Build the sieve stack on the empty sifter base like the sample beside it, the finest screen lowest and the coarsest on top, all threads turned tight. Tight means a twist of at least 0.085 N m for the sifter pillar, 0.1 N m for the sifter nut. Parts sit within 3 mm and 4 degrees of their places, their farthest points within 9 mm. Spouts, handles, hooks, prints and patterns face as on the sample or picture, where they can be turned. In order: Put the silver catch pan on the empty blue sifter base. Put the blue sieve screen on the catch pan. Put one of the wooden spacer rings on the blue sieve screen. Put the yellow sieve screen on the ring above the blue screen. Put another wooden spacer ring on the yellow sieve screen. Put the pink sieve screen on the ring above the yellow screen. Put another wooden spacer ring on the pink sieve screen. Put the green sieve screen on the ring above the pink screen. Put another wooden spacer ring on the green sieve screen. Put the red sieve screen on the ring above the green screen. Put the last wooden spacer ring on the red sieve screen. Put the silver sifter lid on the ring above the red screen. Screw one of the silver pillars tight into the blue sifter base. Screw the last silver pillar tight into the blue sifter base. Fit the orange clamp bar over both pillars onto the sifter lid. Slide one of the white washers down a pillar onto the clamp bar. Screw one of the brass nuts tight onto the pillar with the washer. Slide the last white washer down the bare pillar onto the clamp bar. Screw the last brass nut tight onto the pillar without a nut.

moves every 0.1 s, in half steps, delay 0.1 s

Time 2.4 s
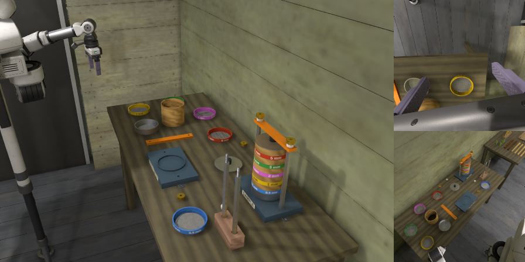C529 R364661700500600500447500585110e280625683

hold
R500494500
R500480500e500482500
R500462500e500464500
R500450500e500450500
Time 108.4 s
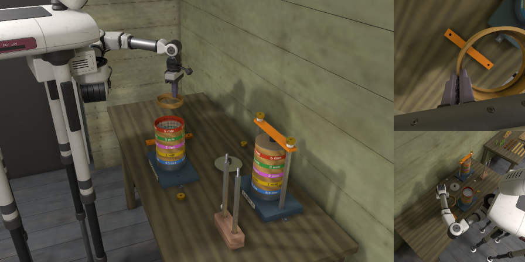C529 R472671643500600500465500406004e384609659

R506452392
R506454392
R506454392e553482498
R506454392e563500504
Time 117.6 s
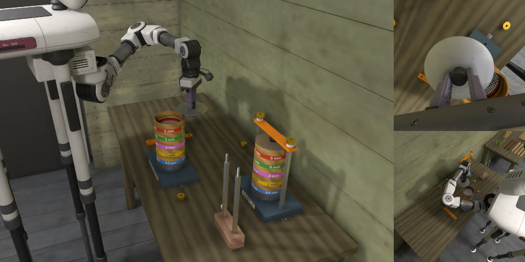C529 R491654580501600500465500406027e436599649

R391482489
R418510492
R452536495499500502500
R479540499
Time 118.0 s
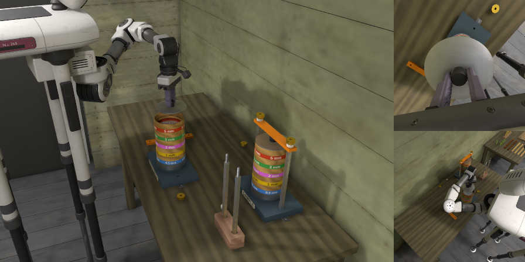C529 R472652577501600500465500406027e424596653

R494528499
R500518500
R500514498
R500508500
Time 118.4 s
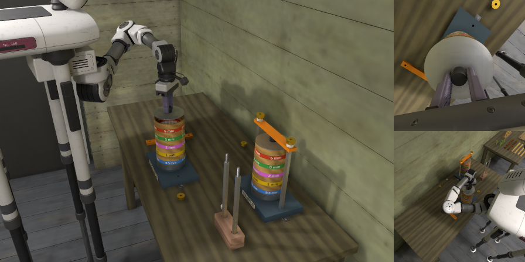C529 R471658577500600499465499406027e423599654

hold
R500500500
hold
hold
R502504500
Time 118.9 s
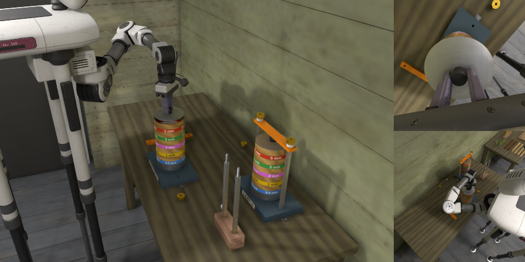C529 R471659577500600499465499406027e423599654

R501510498
R500514498
R500514498
R500512500
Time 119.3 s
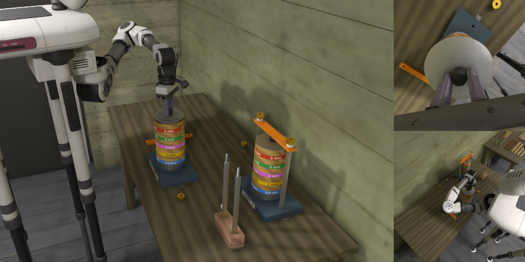C529 R471661577500600499465499406027e424600654

R500510500500500500516
R500506500
R500502500
R500500500
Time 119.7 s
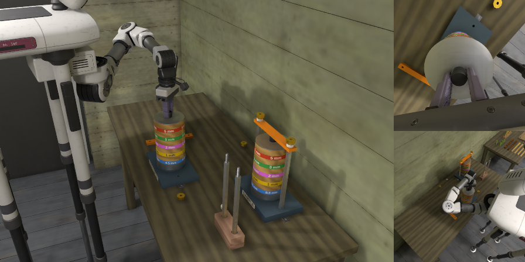C529 R471663577500600499465499406027e424600654

hold
hold
R500498500
R500486500
R500470498
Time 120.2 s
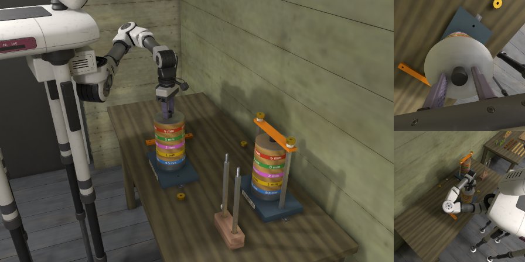C529 R471663577500600499465499406043e424600654

R504452491500498500500e512494491
R512444479500496500493e537508489
R529456450500488500500e571494469
R546474424500482500500e601488450
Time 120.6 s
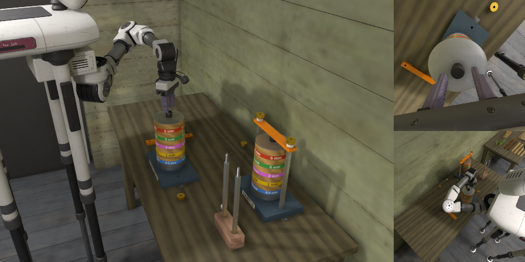C529 R472655575500600499466499406043e427600653

R554486405500478502500e617490436
R555490403500478500500e617506430
R556492405500478498500e607510424
R555492403500478498500e592496417
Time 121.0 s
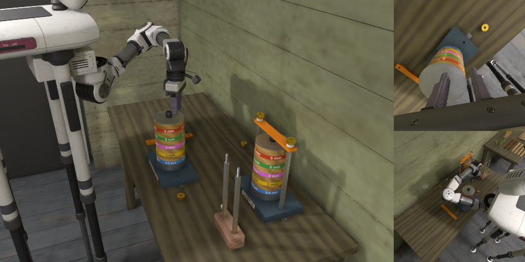C529 R482651558499600499480499402036e448598642

R557492402500478498500e578486412
R555490403500478498500e578506412
R555492403498478500500e573512409
R555494403498478500500e560502406
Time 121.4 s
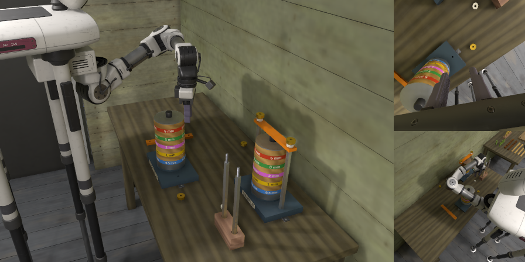C529 R493649539500600500495500400036e466598624

R555492403500476498500e547488403
R555490403500476498500
R558490404500478498500
R558492404500478498500
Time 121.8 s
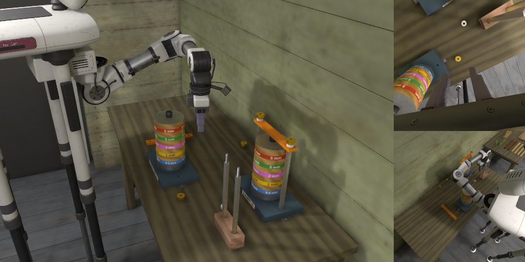C529 R505647519499600500511500401036e477598605

R556492405500478498500
R556492405498478499500
R555494409498480499500
R549498419500482498500
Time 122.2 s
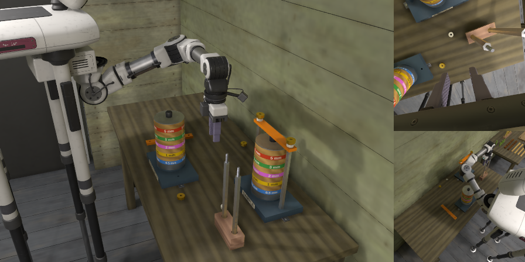C529 R516646500500600500526500404036e482597583

R534510445500486500500
R518520471
R508520492
R504508499
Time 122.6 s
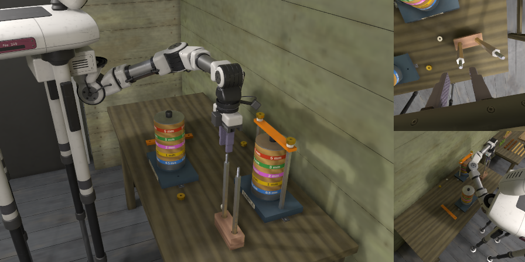C529 R523648488499600500536501407036e484600568

R502500501500500498500
hold
hold
R500500500
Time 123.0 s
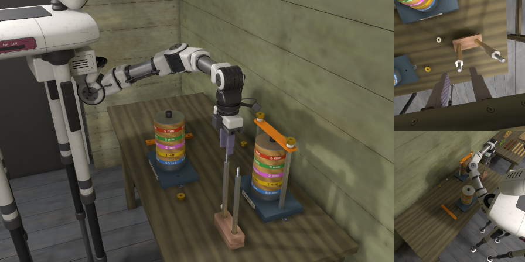C529 R524649488500600500536500407036e484600568

R500502500
R500514500500498500500
R502526500
R502540500
R502546500500498500500
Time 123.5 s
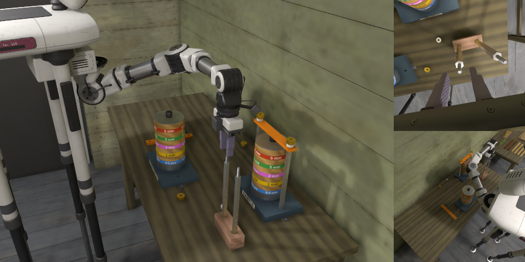C529 R524651488500600500537500407036e484601569

R502546501
R502540500
R500538500
R500538500
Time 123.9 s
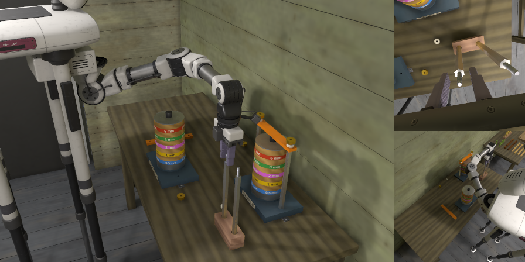C529 R524660488500600500538500407036e486605569

R500536500
R500530500
R500518500
R500506500
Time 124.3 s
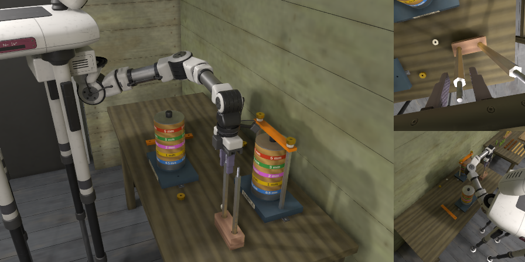C529 R524667488500600500537500407036e487608570

hold
R500500500500500500464
hold
hold
hold
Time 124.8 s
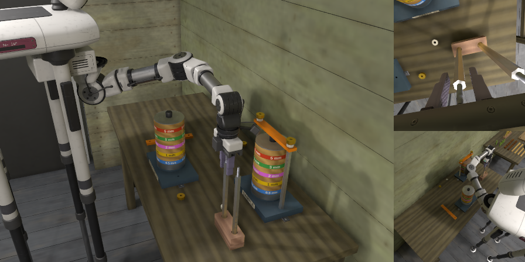C529 R524668488500600500537500407036e487608570

hold
hold
R500498500
R500488500
R500476500
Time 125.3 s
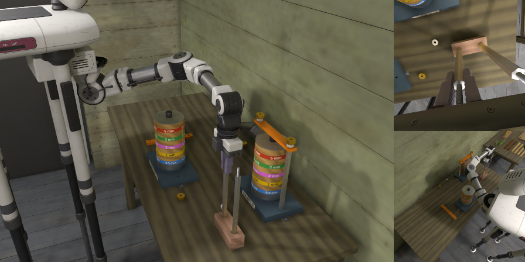C529 R524668488500600500537500407016e487608570

R500462498
R498454499
R498450500
R500452502
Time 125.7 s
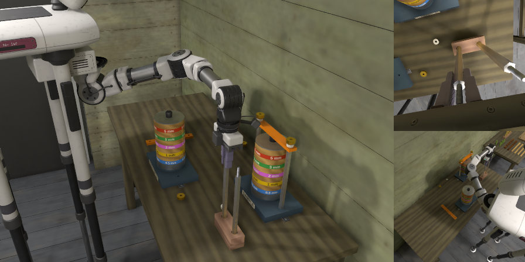C529 R524662488500600500537500407016e486606570

R500458500
R500466498
R500480500
hold
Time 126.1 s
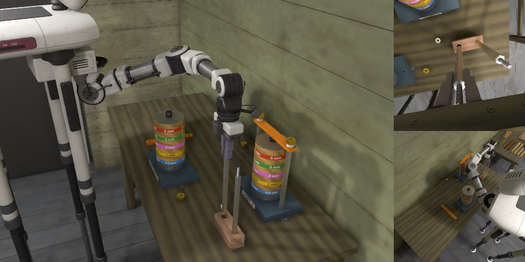C529 R524653488500600500537500407016e485602569

R500500502
hold
hold
R499484504500498500500
R497468513500496500500
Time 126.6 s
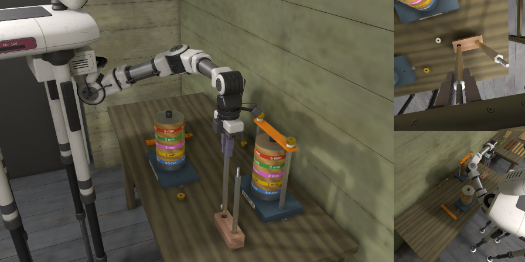C529 R524652488500600500537500407016e485601569

R490464545500484500500
R483474578500474500500
R479488605500466500500e486484608
R477498614500462500500e486502616
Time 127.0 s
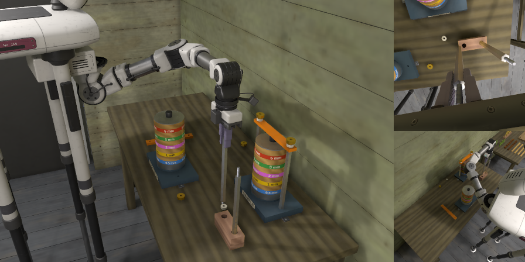C529 R522647496500600500546500411016e483597577

R476502617500460502500e483516619
R478502618500460502500e473508613
R478504618500460502500
R476502618500460502500
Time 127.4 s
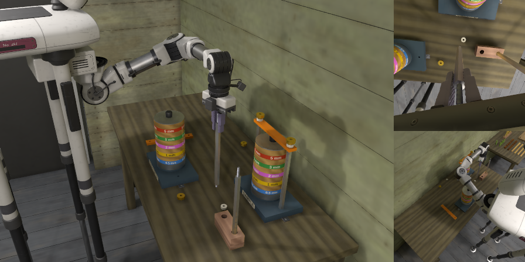C529 R518647519500600500568499427016e479598600

R476502617500460502500
R476502618500460502500
R476504618500460500500e440516596
R476502618500460500500e443534591
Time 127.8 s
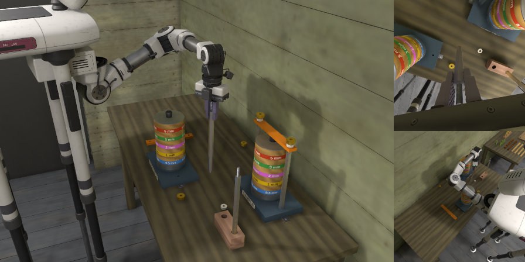C529 R513648543500600499586500449016e468596621

R476502617500460502500e436528585
R476502617500460502500e425512577
R471502615500460502500
R465502615500460500500
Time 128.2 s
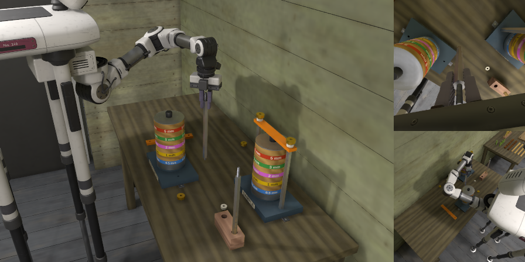C529 R507648566500600499597500474016e454601638

R458502610500460502500
R448502604502460501500
R436502597502460501500e396504547
R423502586502460500500e384502541
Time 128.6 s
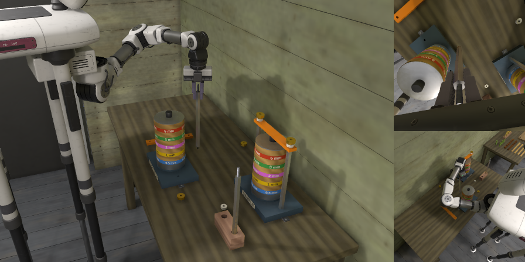C529 R499649588499600499600501502016e435601651

R407502567500464500500e377490529
R395502545500468502500
R387500518500476502500
R391502499500482502500
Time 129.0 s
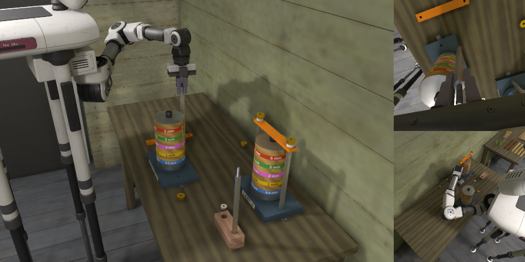C529 R481649602500600499596500528016e410600657

R411512488500490502500
R439522485
R471524488500498500500
R490520494
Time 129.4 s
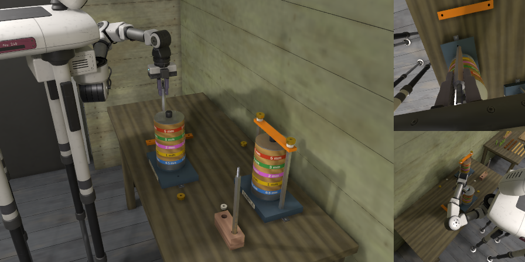C529 R463651601499600500593501536016e394600658

R500516498
R500514500
hold
hold
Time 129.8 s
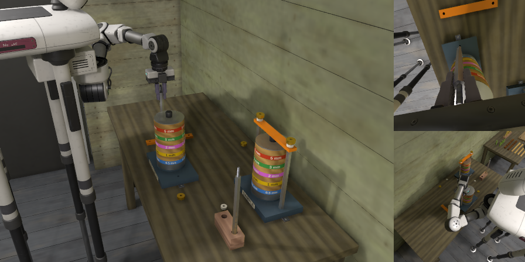C529 R461655600500600500593500537016e393602658

hold
R502508500
R504516501e509514504
R506522501e510516506
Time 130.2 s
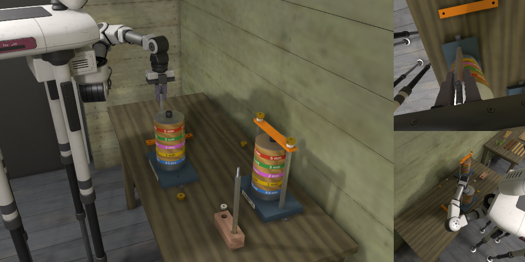C529 R462657600500600500593500537016e393602658

R504520499
R502516500
R500512500
R500512500
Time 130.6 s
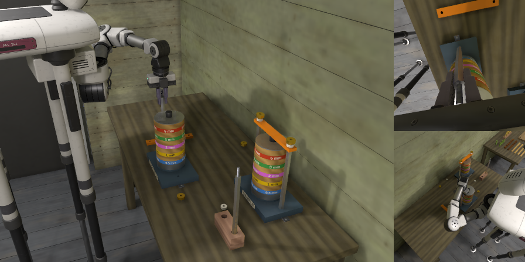C529 R462661600500600500593500537016e395604659

R500512500
R500512500
R500510500
R500514500
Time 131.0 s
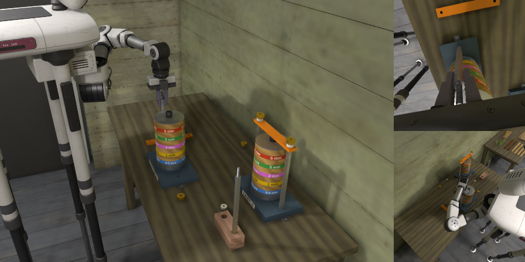C529 R462662600500600500593500537016e395605660

R500518500
R500520500
hold
hold
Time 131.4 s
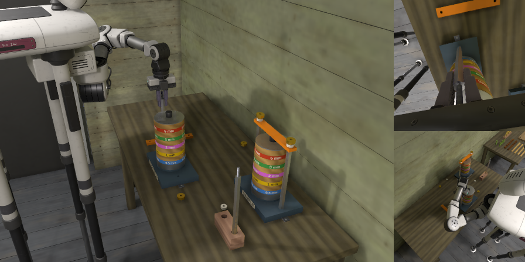C529 R462663600500600500593500537016e395605660

hold
R500512502
R499510502
R499506504
R499504504
R499504502
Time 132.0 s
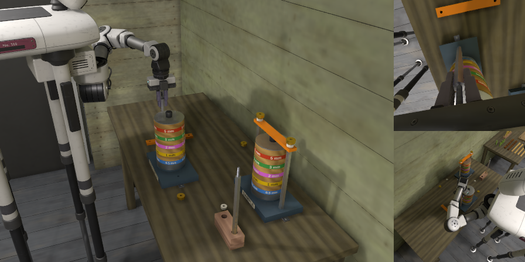C529 R462663600500600499593500537016e394606660

R496504499
R497502497
R499502494500500502500
R503502495
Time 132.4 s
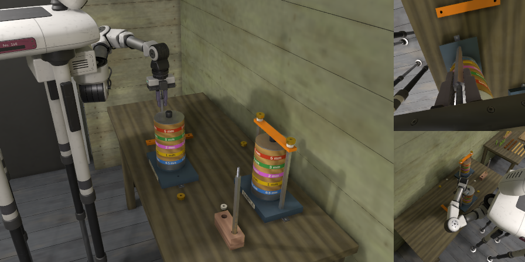C529 R462663600500600500593500537016e394605660

R503502495
R504502499
R504502501
R503502503
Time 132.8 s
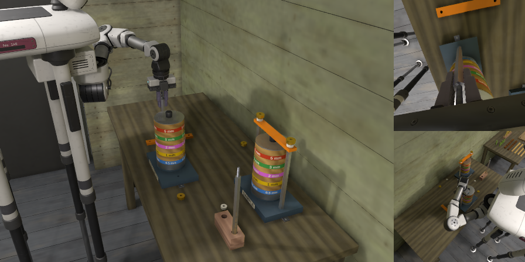C529 R462663600499600500593500537016e396604659

R501502506
R499502504
R497504505
hold
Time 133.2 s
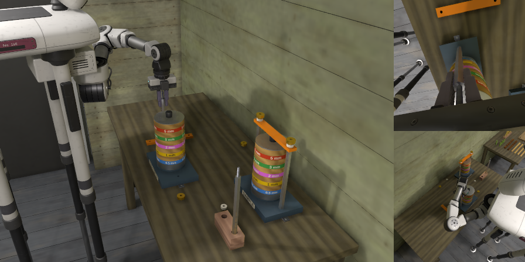C529 R463663601499600499593501537016e395605660

R498508500
R500510498
R499514496
hold
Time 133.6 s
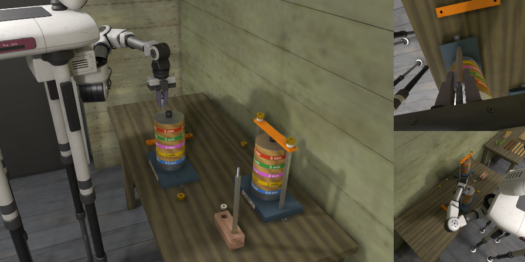C529 R462663600500600499593501537016e394605660

hold
hold
R500512502
R499510504
R499508504
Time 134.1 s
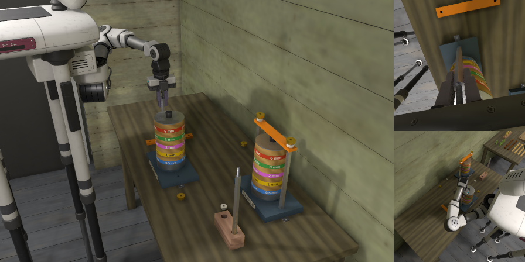C529 R462663600500600500593500537016e395605659

R497506505
R497504503
R496502501
R496502499
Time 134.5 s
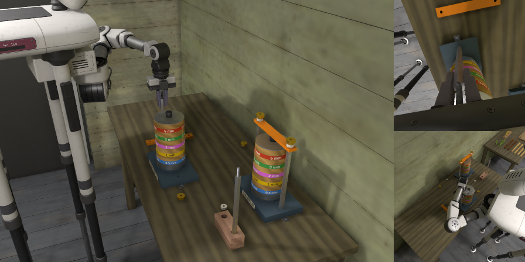C529 R462663601500600499593501537016e393606660

R495502497
R497502495
R499502494
R503502493
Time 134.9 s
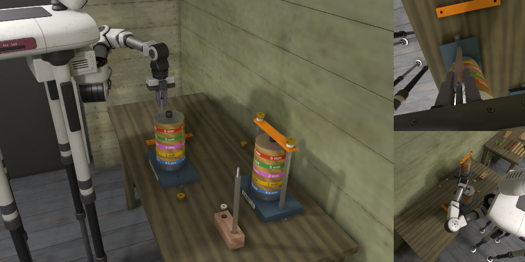C529 R462663600501600500593500537016e393605659

R503502495
R505502497
R506502499
R506502501
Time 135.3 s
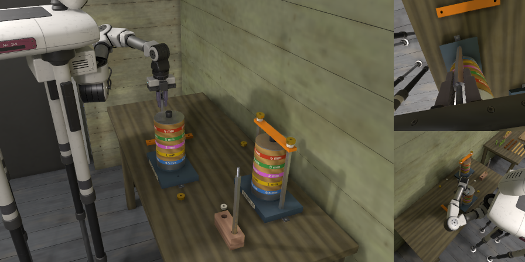C529 R462663600500600501593500537016e396604659

R505502503
R503502505
R501502506
R499502506
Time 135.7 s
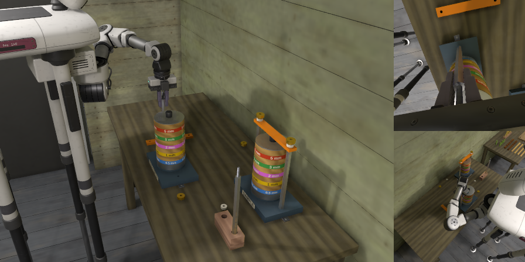C529 R463663600499600500593501537016e396604659

R497502507
R497502505
R495504503
hold
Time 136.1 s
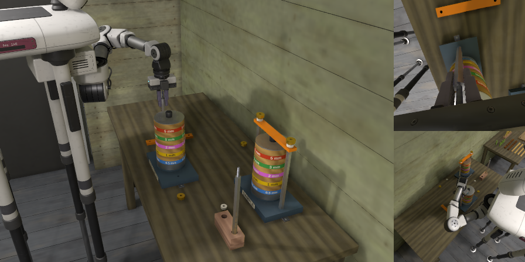C529 R463663601499600499593501537016e394605660

R498508499
R501510498
R501512496
R501514498
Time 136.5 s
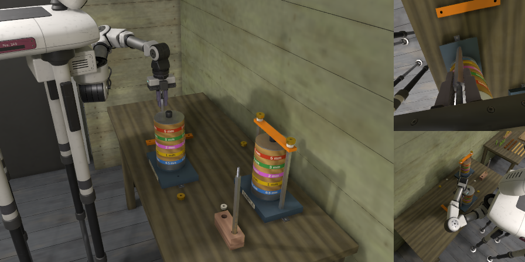C529 R462663601500600499593500537016e394605659

hold
hold
R500506500
R500498500
R500490500e500506502
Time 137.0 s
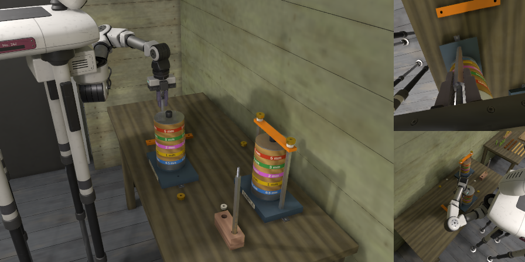C529 R462663600500600500593501537016e395604659

R500482500e500502502
R500478500
R500478500
R500478500
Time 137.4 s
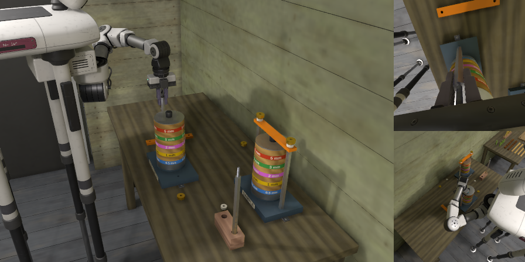C529 R462661600499600499593501537016e395604659

R500480500
R500480500
R500482500
R500488500
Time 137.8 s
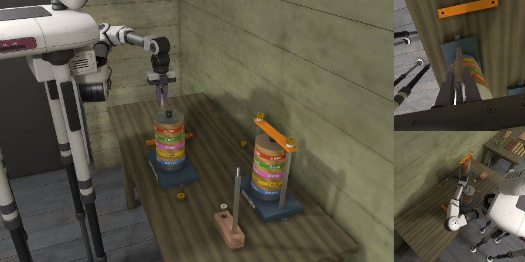C529 R462657600499600499593501537016e394603659

hold
R500498500
hold
hold
R500510500
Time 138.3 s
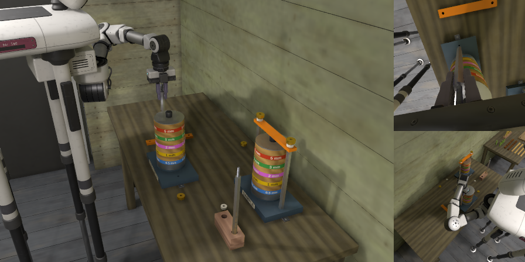C529 R462655600499600499593501537016e394602659

R498520500
R498526500
R498524500
R500520500
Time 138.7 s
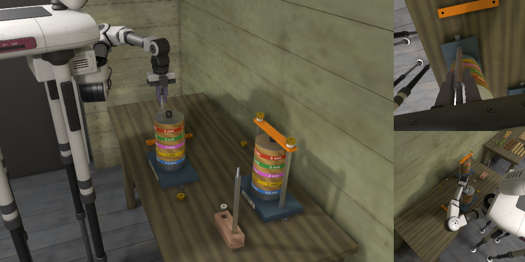C529 R462659600499600499593501537016e394603659

R500516500
R500512500
R500510500
R500510500
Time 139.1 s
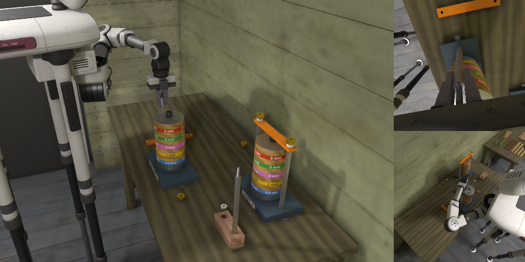C529 R462662600499600499593501537016e394604659

R500512500
R500512500
R500510500
R500506500
